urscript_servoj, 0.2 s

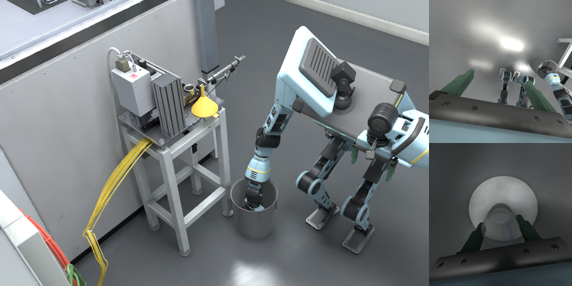R joints 48 23 -53 36 -135 27 -156, 288 -353 70, 0 0 -100, -19 -98 0, 67. L joints 161 51 -70 118 -51 115 -100, 391 232 932, 0 0 -100, 0 -100 0, 110. Torso joints 145. Camera 1387 599 1986, -49 -54 -68, -69 72 -8
servoj([0.8380, 0.4053, -0.9246, 0.6197, -2.3641, 0.4630, -2.7256]) # right
rq_move(100) # right
servoj([2.8018, 0.8890, -1.2243, 2.0623, -0.8961, 2.0118, -1.7536]) # left
rq_move(0) # left
set_torso([0.145])

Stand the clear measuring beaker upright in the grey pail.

servoj([0.8650, 0.3643, -0.9272, 0.5187, -2.2965, 0.4286, -2.8108]) # right
rq_move(111) # right
servoj([2.8011, 0.8869, -1.2252, 2.0612, -0.8969, 2.0114, -1.7532]) # left
